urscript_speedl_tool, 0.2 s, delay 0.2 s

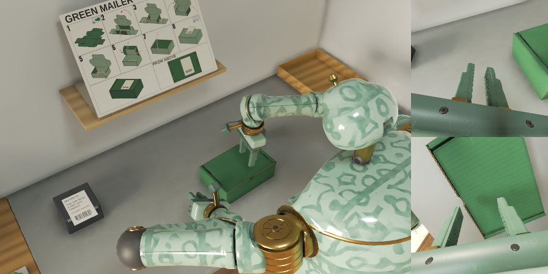R 117 1082 1007, -6 100 0, -40 -2 92, 54. L -51 1106 862, -45 40 80, 87 39 30, 17. Base. Camera 1982, -1 70 71, 100 2 0

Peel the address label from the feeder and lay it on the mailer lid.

speedl(in_tool([0.015, 0.131, -0.005, -0.13, 0.23, 1.16]), a=5) # right
rq_move(182) # right
speedl(in_tool([-0.156, -0.203, 0.044, 0.11, 0.17, 0.77]), a=5) # left
rq_move(188) # left
set_base([0.000, 0.000, 0.00])
